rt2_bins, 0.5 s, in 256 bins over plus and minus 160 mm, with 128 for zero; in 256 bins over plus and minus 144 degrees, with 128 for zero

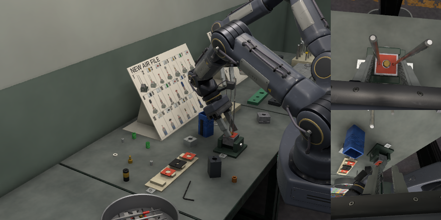R 427 -300 185, -30 55 -78, -88 -48 0, 21. L 364 -120 76, -57 11 -82, 19 98 0, 47. Base. Camera 77 1126 721, 36 -84 -41, -92 -39 -2

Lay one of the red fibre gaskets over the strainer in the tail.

0 131 134 128 128 128 129 131 152 130 139 128 128 130 146 128 128 128
